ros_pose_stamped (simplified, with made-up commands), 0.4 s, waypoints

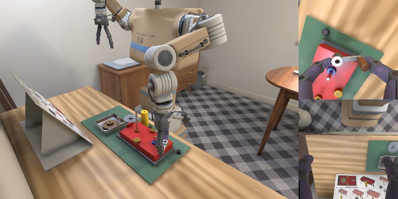R 288 -152 338, 0 0 -100, 0 100 0, 126, tips 0 -74 146, 0 74 147. L 441 451 92, -4 2 -100, 86 50 -3, 57, tips 0 37 146, 0 -37 146. Base. Camera 801 765 522, -60 -65 -47, -73 68 0
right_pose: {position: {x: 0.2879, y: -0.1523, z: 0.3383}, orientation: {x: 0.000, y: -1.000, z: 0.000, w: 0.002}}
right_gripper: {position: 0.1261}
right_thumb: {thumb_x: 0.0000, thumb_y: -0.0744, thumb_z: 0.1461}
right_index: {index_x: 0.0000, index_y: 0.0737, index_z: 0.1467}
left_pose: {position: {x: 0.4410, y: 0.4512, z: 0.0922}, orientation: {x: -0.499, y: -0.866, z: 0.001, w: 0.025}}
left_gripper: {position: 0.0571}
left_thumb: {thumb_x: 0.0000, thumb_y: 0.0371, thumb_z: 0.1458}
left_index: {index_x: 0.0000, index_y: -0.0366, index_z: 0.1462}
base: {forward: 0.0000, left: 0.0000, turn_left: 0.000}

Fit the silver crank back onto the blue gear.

right_pose: {position: {x: 0.2879, y: -0.1524, z: 0.3385}, orientation: {x: 0.000, y: -1.000, z: 0.001, w: 0.002}}
right_index: {index_x: 0.0000, index_y: 0.0736, index_z: 0.1468}
left_pose: {position: {x: 0.4360, y: 0.4394, z: 0.1043}, orientation: {x: -0.369, y: -0.929, z: -0.009, w: 0.021}}
left_gripper: {position: 0.0423}
left_thumb: {thumb_x: 0.0000, thumb_y: 0.0218, thumb_z: 0.1430}
left_index: {index_x: 0.0000, index_y: -0.0138, index_z: 0.1412}
base: {forward: 0.0001, left: 0.0000, turn_left: 0.000}
